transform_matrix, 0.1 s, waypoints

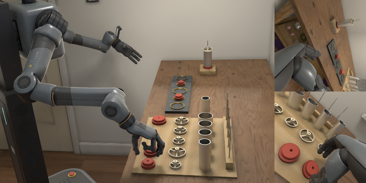R 135 -713 69, 0 0 -100, 75 -66 0, 57, tips 17 10 124, 27 83 124, 6 83 125, -13 40 66. L 632 95 137, -33 -94 3, -68 26 68, 96, tips 17 13 122, 29 -106 123, 6 -107 125, -18 -107 121. Base. Camera -513 -1656 821, 50 76 -41, 81 -58 -8
right matrix: 0.659 0.752 -0.002 0.135 0.752 -0.659 0.000 -0.713 -0.001 -0.002 -1.000 0.069; gripper: 0.057; thumb: 0.017 0.010 0.124; index: 0.027 0.083 0.124; middle: 0.006 0.083 0.125; ring: -0.013 0.040 0.066
left matrix: 0.653 -0.680 -0.335 0.632 -0.209 0.263 -0.942 0.095 0.728 0.685 0.029 0.137; gripper: 0.096; thumb: 0.017 0.013 0.122; index: 0.029 -0.106 0.123; middle: 0.006 -0.107 0.125; ring: -0.018 -0.107 0.121
base: 0.000 0.000 0.000

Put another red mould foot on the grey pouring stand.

right matrix: 0.654 0.757 -0.004 0.135 0.757 -0.654 -0.001 -0.713 -0.003 -0.002 -1.000 0.065; gripper: 0.056; thumb: 0.017 0.011 0.124; index: 0.027 0.082 0.124; middle: 0.006 0.082 0.125; ring: -0.013 0.041 0.066
left matrix: 0.651 -0.682 -0.334 0.632 -0.213 0.259 -0.942 0.095 0.729 0.685 0.024 0.137
